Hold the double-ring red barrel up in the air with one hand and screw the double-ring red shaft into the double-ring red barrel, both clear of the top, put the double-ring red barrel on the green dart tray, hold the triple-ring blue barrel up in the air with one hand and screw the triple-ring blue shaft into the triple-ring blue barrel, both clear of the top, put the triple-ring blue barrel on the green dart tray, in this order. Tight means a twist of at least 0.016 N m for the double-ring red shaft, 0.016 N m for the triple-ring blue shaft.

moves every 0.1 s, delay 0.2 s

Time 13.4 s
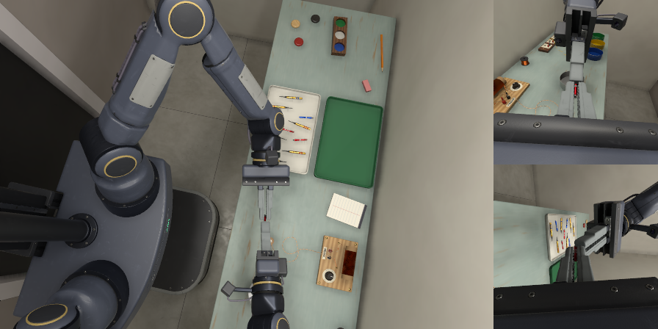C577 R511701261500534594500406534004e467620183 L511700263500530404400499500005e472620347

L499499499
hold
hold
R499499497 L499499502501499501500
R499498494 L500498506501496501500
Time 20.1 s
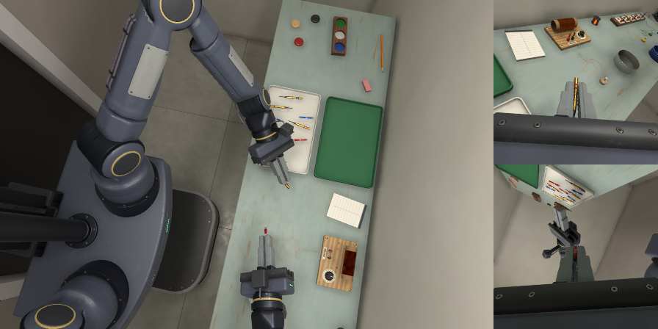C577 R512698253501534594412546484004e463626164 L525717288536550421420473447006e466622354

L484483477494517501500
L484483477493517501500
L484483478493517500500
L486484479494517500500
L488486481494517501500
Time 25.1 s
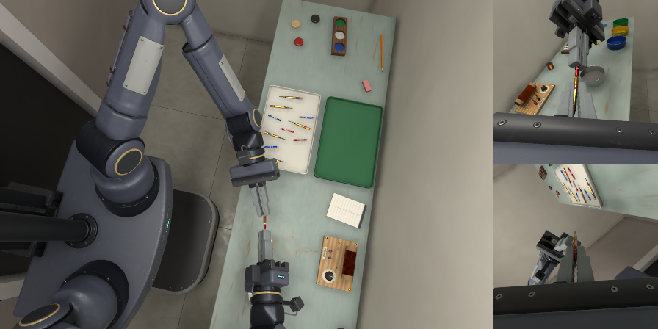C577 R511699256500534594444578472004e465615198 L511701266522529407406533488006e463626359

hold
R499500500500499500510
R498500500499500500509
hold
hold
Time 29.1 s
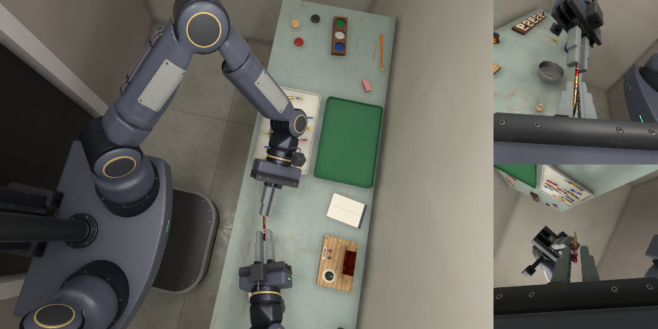C577 R511700256500535594413546483013e464626166 L512701265477529407407466513006e479626346

hold
hold
hold
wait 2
R499499499500508522500 L499499500500499497500
R499499499500516544500 L499499500500498495500
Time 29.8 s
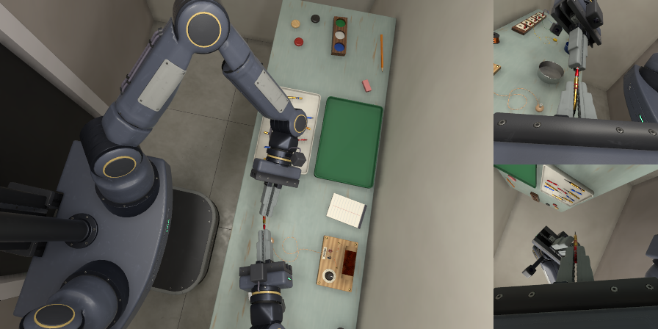C577 R511699256500534594413546484003e464626166 L512701265477529407407466513006e479626346

R498499500500519552500e502490517 L499499500500497494500
R498500500499519552500 L499500500500497493500
R499500500499518552500 L499500500500498493500
R499500499500519552500 L499499500500498493500
R499499499500519552500 L499499500500497493500
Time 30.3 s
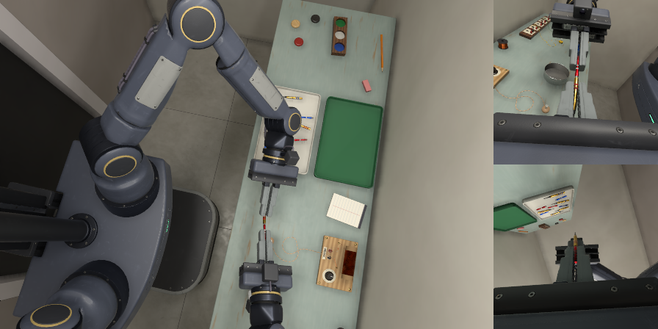C577 R511700256501535594406467513003e464622172 L511701265484531406403476509006e477625347

R498499499500519553500e501494516 L498499500500497493500
R498499500500519553500 L499499500500498494500
R498499500500519553500 L499499500500498494500
R499499499500519553500 L499499500500498493500
R498499499500518552500 L499499500500497493500
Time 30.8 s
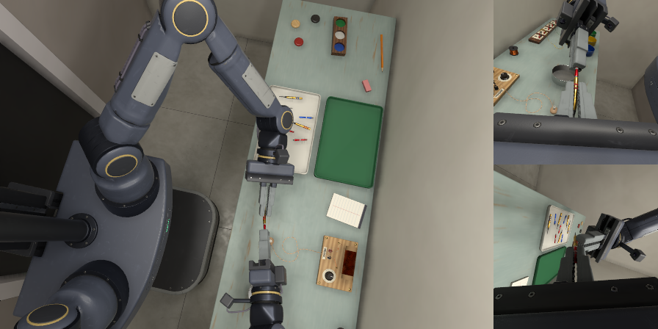C577 R511699256501534594483407534003e465619180 L511701265491532406401488505006e473623349

R498500499500518552500 L499499500500497494500e494501506
R498500499500519554500 L499499500501497493500
R499499499499519554500e501497514 L499499500500498493500
R498499499499519553500 L499499500500498493500
R499500500499520554500 L499500500500497493500
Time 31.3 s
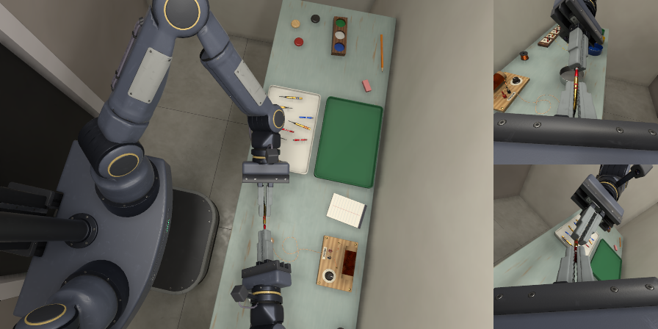C577 R511699256500534594576438522003e465618185 L511701265500533406400500500006e470623351

R498500499500520553500 L499500500500497494500
R498499499500519552500 L499499500500498494500
R498499499500519552500e501499511 L499499500500498493500
R498499499500519553500 L499499500500497493500
R498500499500519553500 L500499500500497494500
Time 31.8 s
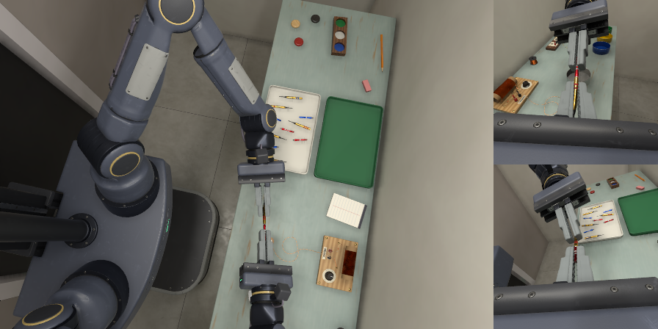C577 R511699256501534594594532488003e465616190 L511701265508532406401512496006e468623354

R498500499500519553500 L500499500501497493500
R498500499500518553500 L500500500500497493500
R498499499499518553500e500499511 L499499500500497493500
R498499499499519553500 L499499500500497493500
R498499500500519553500 L499499500500497493500
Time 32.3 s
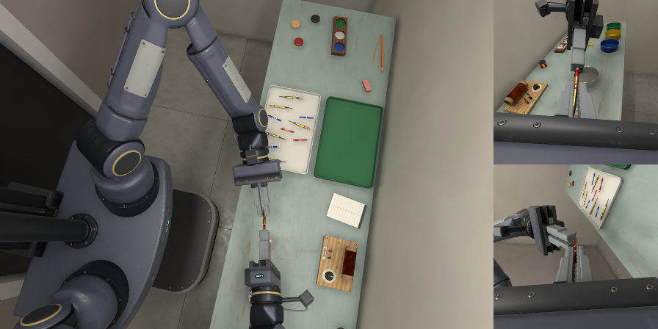C577 R511700256500534594518593467003e466616195 L511701265516531406403524492006e465624357

R498500499500518550510 L499500500500498494500
R499499499500511531509
L500499500500499499500
R498499499
L498499499
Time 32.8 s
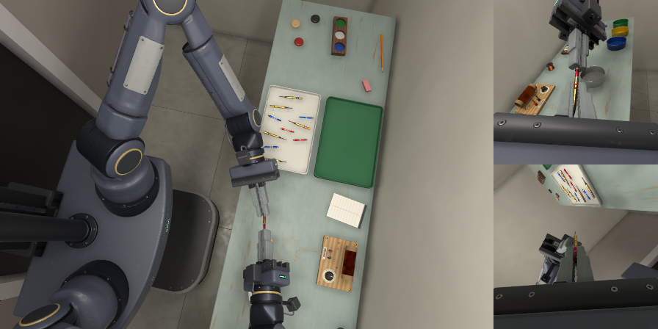C577 R511699256501534594440576473006e465615198 L511701265522529407406533488006e463626360

hold
R499499499500499496500
R499499499500492478500e500501501 L499499499500501502500
R499499499500485459500 L499499499500502505500
R499500500500481449500 L499499499500503507500
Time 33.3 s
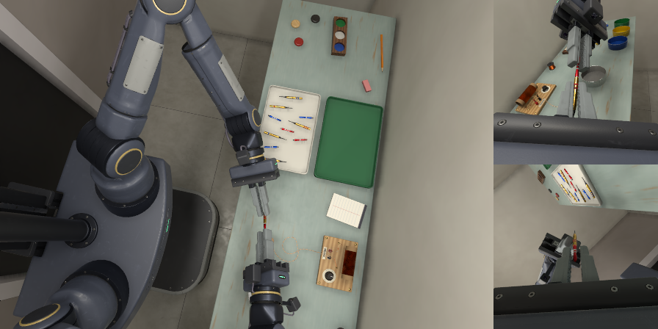C577 R511699256501534594446579472012e465615198 L511701266522529407406533488006e463626360

R499499499500481447500 L499499499500503507500
R499499499501481446500 L499499499500502506500
R499499499501480446500e501501494 L499499499500502506500
R499500499500481448500 L499500500500502506500
R499500500500481447500 L499499500500503507500
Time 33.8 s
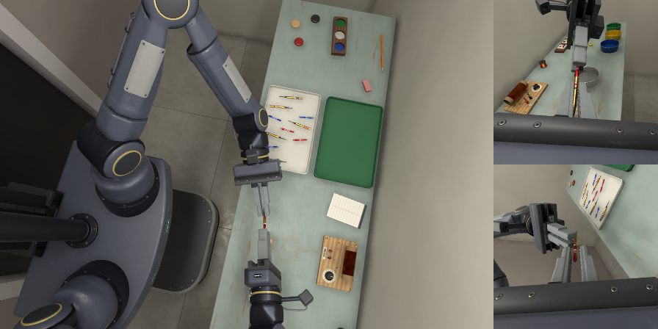C577 R511699256500534594542586469012e465616195 L511701265515531406403522492006e465624356

R499499499500481447500 L499499499501503507500
R499499499501480447500 L499499499501502506500
R498499499501480447500e501502493 L500499499500502506500
R498499499500480446500 L499499499500502507500
R499499500500481447500 L499500499500502506500
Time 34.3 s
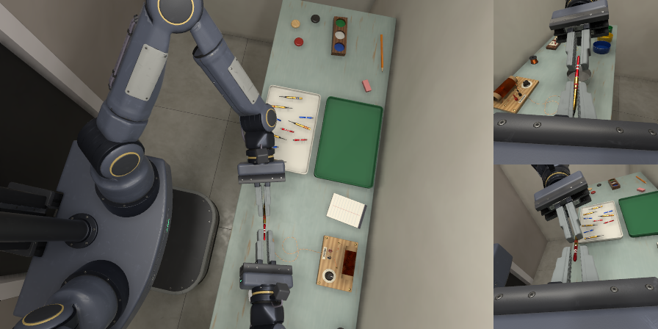C577 R511700256500534594600509497012e465616190 L511701266507533406401510497006e467622353

R499500499501481448500 L499499500500503506500
R499500499501480447500 L499499500500503507500
R499499499500481446500e500503492 L499499499500502507500
R499499499500481447500 L499500499500502506500
R498499500500480447500 L499500499500502506500
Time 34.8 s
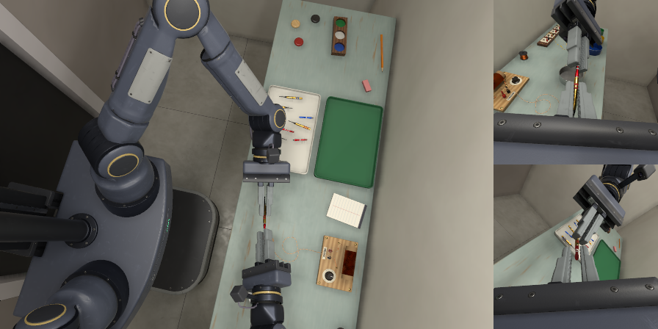C577 R511700256500534594559424528012e465618185 L511701265498533406400497501006e470622351

R499499499500481447500 L499499499500503506500
R499499499501481447500 L500499500500503506500
R499499499501480447500e501505490 L499499499500502507500
R499500499500481448500 L499499499500502507500
R499499500500481447500 L499499500500502506500
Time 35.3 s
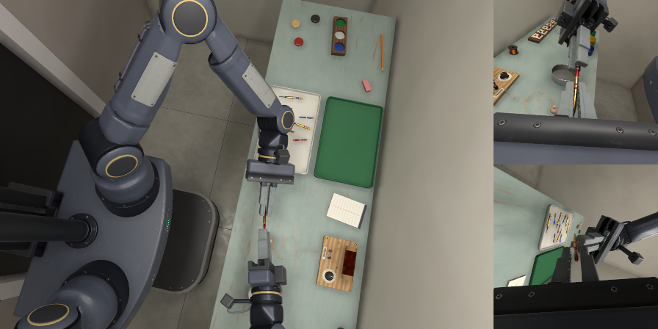C577 R511699256500534594458414531012e465619179 L511701265489533406401485506006e473623349

R499499500500481447500 L499499500500503506500
R499499499500480446500 L499500499500503507500
R498500499500481448500e500507488 L499500499500502506500
R498500499501481448500 L499499499500502506500
R498499500501482451500 L499499500500502506500
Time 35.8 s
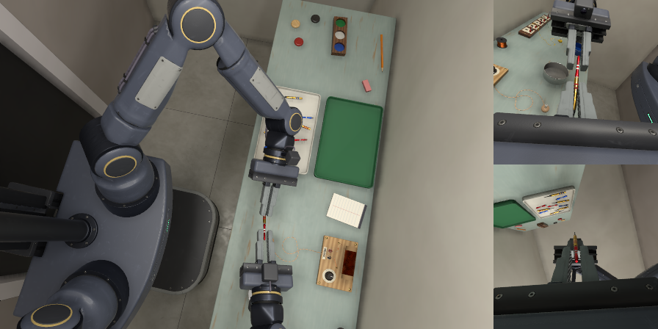C577 R511699256500535594400491503012e464623172 L512701265481531407404473510006e477625347

R500499499500489469500
R500499499500496488500
hold
R498499500500500500488
hold
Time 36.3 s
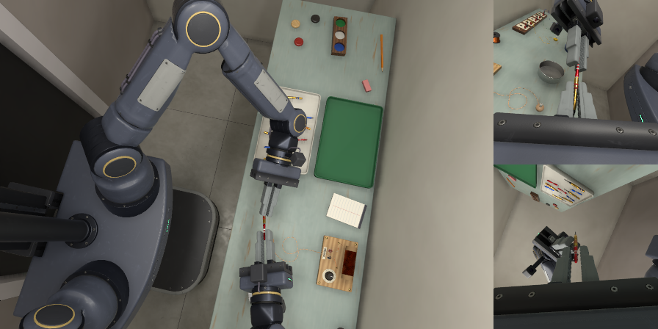C577 R511700256500534594413546483012e464626167 L512701265477530407407467512006e479626346

hold
hold
hold
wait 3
R499500500500508522500 L499499499500499498500
R499500500500516544500e502492515 L499499499500498495500
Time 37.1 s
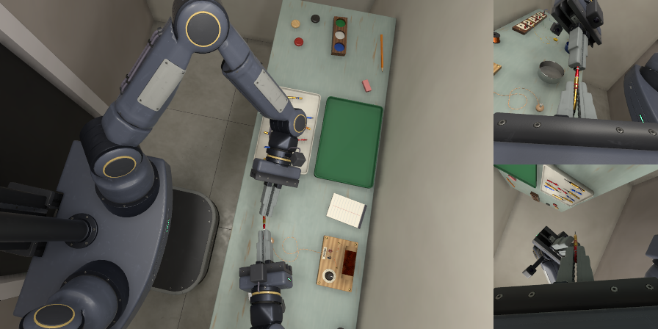C577 R511699256500534594413546484003e464626167 L511701265477530407407467512006e479626346

R499499500500519552500 L499499500500498493500
R498499500499519553500 L499499500499498493500
R498500500499519552500 L499499500499497494500
R499500500500519553500 L499499500500497494500
R499500500500519553500e502494516 L499499499500498493500
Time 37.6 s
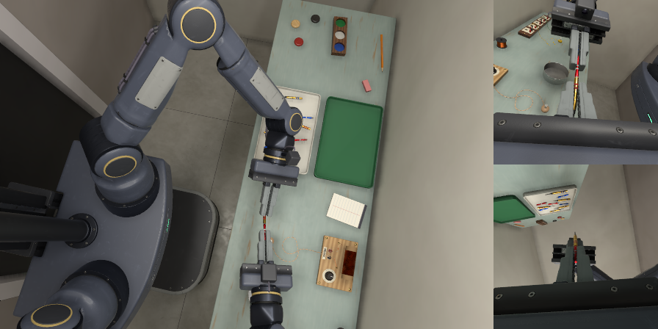C577 R511699256501534594403478509003e464622172 L512701265482531407404475510006e476625347

R498500499500519553500 L499499499500498493500
R498499500499518552500 L499499500500497493500
R498499500500518552500 L498499500500497493500
R499499500500519553500 L499499500500498493500
R499500499500520554500e501497514 L499499499500498494500
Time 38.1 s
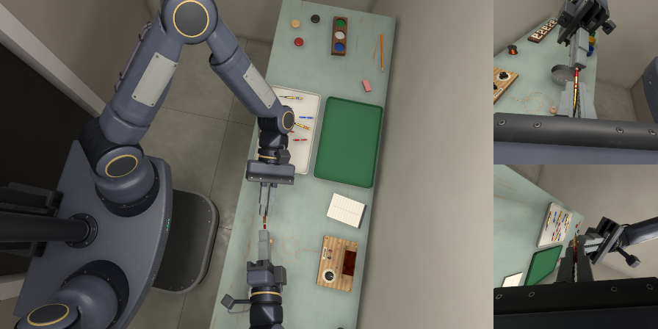C577 R511699256500534594472410533004e465619180 L511701265491533406401487505006e473623349

R499500499500519552500 L499499499500498494500
R498500500500519552500 L498499500500497493500
R498499500499519553500 L499499500500497493500
R498499500499519554500 L499499500500498493500
R499499500500519554500e501498512 L499499500500498493500
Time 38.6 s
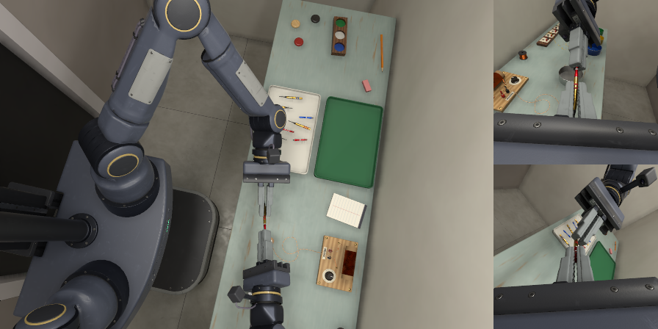C577 R511699256501534594569431524004e465617186 L511701265499533406400499500006e470622351

R499500499500519553500 L499499500500497494500e495503508
R498500499500519553500 L499499500500497494500
R498500499499520553500 L499499500500498493500
R498500499499519553500 L499499499500498493500
R498500499499519554500 L500499499500497493500
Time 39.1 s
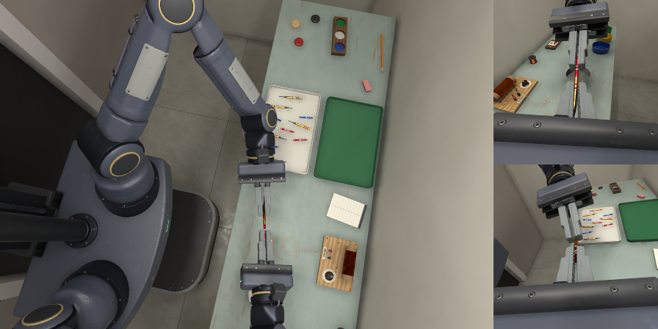C577 R511699256500534594597522492004e465616191 L511701265507533406401511496006e467623354

R498500500500519554500e500500511 L500499500500497493500
R498499500500519553500 L500499500500497493500
R498499500499519553500 L499499500500497493500
R498499499499519553500 L499499499499497493500
R498500499500519553500e501500509 L499500500500497493500
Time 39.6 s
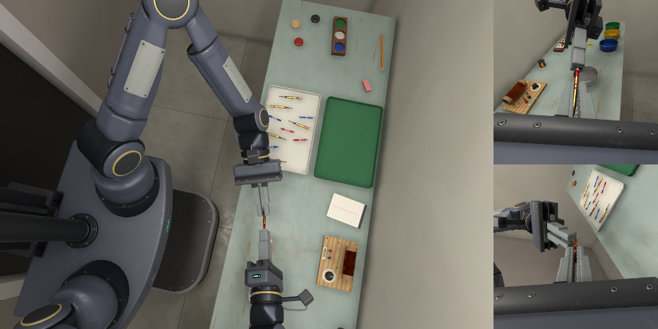C577 R511700256501534594529590467004e465616196 L511701265515532406403523492006e465624357

R498500499500518550510 L499500500500498494500
R498499499500511532509
R499499499500504512500 L500499500500499499500
hold
R499499499500499496500
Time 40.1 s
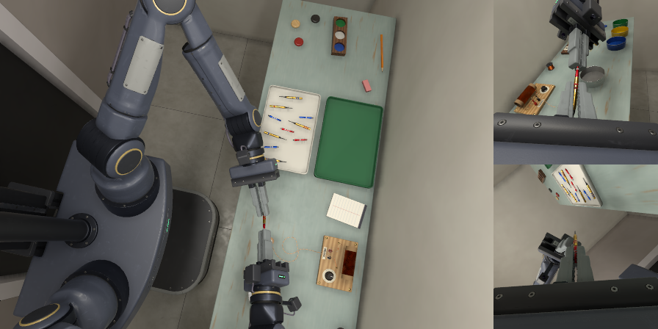C577 R511699256501534594442577473004e465615199 L511701265522529407406533489006e463627360

R499499499500492478500 L498499498500501502500
R499499499500485458500 L498499499500502505500
R499499499500481449500e501501495 L499499499500503506500
R498499500500480447500 L499499499500503506500
R499500500501481447500 L499499499500502507500
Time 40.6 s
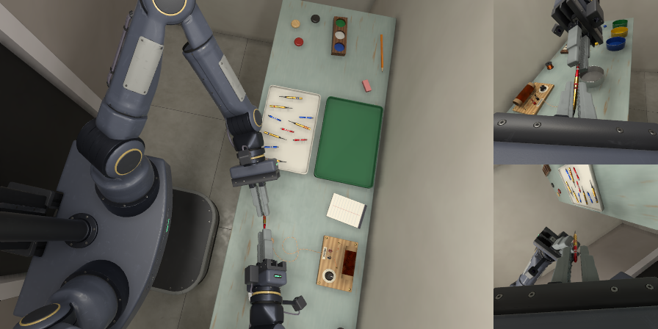C577 R511699256501534594470590467013e465615197 L511701265520530407405530489006e463626359

R499500499501481447500 L500499500500502507500
R499499499500481448500e500501494 L499499499500503506500
R499499499500481447500 L499500499500503506500
R498499499501480446500 L499500499500502506500
R499499499501480447500e501502492 L499499499500502507500
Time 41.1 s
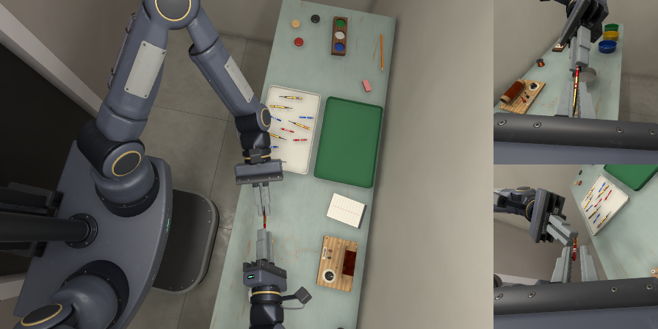C577 R511700256500534594567570474013e465616194 L511701265512532406402518494006e466623355

R499499499500481447500 L499499500500502507500
R499499500500481447500 L499499500500503506500
R498499499501480446500 L499499499500503506500
R499500499501480446500e501503492 L499499499500503507500
R499499499500481447500 L499500499500502507500
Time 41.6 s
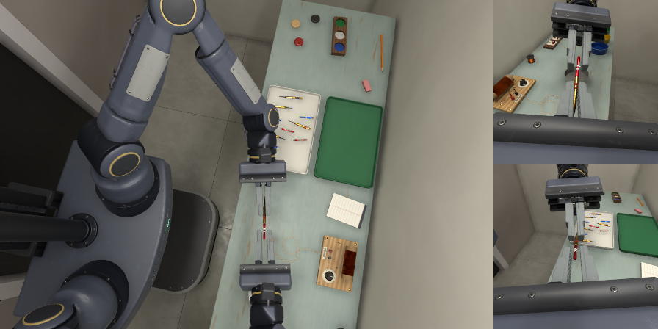C577 R511699256500534594598481507013e465616189 L511701266504533406400506498006e469623353

R499499500500481447500 L499500499500502506500
R499499499500480447500 L499499499500502506500
R499500499500480447500 L500499500501502506500
R499499499500481447500e500504490 L499499499500503506500
R498499499501481447500 L499499499500503507500
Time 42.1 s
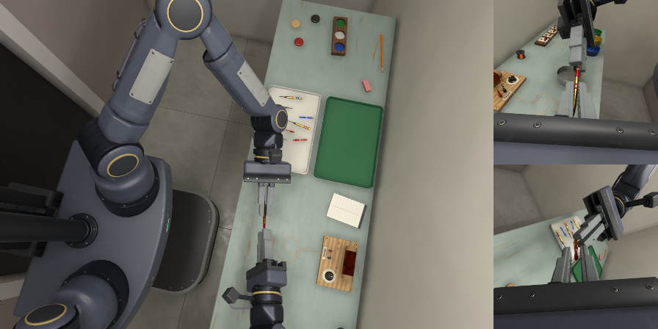C577 R511699256500534594531411533013e465618183 L511701265496533406400494502006e471623351

R499499500501481447500 L499499500500502507500
R499500500500480446500 L499499499500502506500
R499499499500481448500e500504491 L499499499500502506500
R499499499500481447500 L499499500500503507500
R498499500500480447500 L499500500500503507500
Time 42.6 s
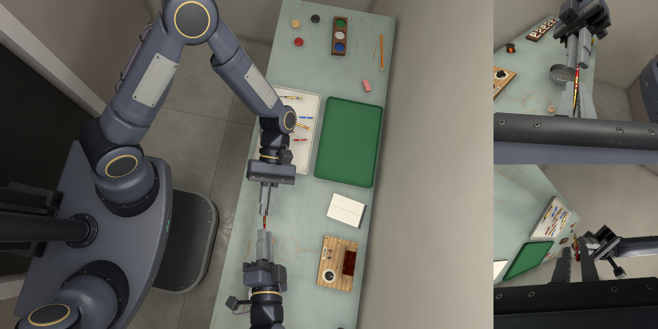C577 R511700256500534594433431525013e465620177 L511701265487532406402481507006e474624349

R498500499500481447500 L499500499500502506500
R499499499501481447500 L499499499500502506500
R499499499501482450500e501509488 L499499499500502506500
R499499500500489469500
R499500500500496489500
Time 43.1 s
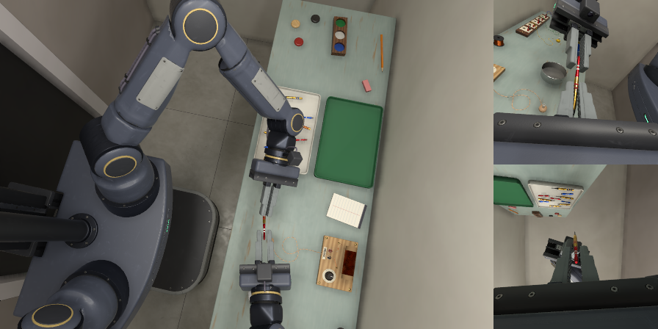C577 R511699256500534594402520493013e464624169 L511701265479530407405469511006e478626347

L499499500
R499499499500500500488 L499499500500500500500
hold
hold
hold
